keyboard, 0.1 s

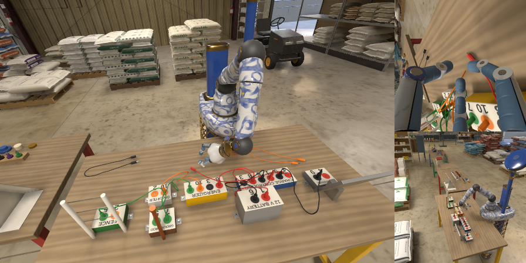R -7 604 601, -58 68 45, 30 70 -65, 28, tips 0 -22 147, 19 11 147, -19 11 147. Base. Camera 714, -3 60 80, 100 6 0

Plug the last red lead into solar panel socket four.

> a9 f14 w2 i4 q3 l2
